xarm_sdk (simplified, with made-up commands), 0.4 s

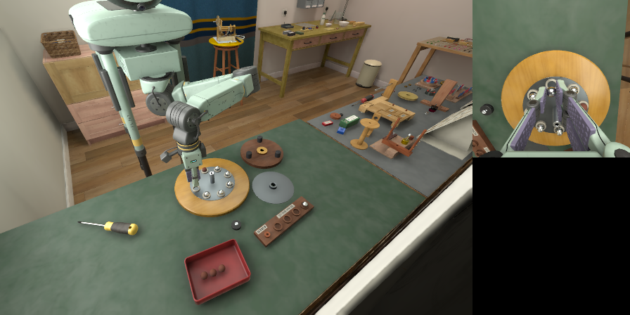R 602 -51 74, 0 0 -100, -98 19 0, 16. Base. Camera 1083 -218 619, -61 43 -67, 56 83 2
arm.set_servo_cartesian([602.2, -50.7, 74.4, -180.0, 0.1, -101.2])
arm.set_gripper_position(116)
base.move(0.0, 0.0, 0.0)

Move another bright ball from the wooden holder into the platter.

arm.set_servo_cartesian([601.9, -50.9, 46.6, -180.0, -0.1, -101.2])
arm.set_gripper_position(69)
base.move(0.1, 0.0, 0.0)
